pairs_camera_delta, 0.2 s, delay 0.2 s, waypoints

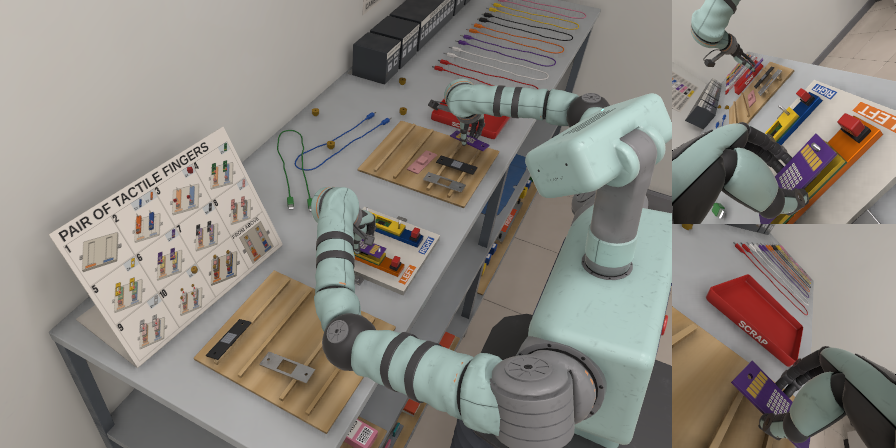R 355 -229 1642, 0 72 69, 66 -52 54, 29, tips 13 19 104, 17 60 105, 3 61 105. L 58 44 1348, 0 73 68, -50 59 -63, 29, tips 13 -19 104, 18 -61 105, 3 -61 105. Base. Camera 1847, 1 -74 -68

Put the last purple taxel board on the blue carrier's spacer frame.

R: position x=+0 y=+0 z=+0 rotation rx=-0.1 ry=+0.0 rz=-0.3 grip=-15 thumb thumb_x=+1 thumb_y=+14 thumb_z=-4 index index_x=+0 index_y=-10 index_z=-2 middle middle_x=+0 middle_y=-6 middle_z=-2 | L: position x=+0 y=+2 z=+2 rotation rx=-0.4 ry=+0.3 rz=-0.3 grip=-14 thumb thumb_x=+1 thumb_y=-14 thumb_z=-4 index index_x=-1 index_y=+10 index_z=-2 middle middle_x=+0 middle_y=+5 middle_z=-1 | base forward=+0 left=+0 turn_left=+0.0
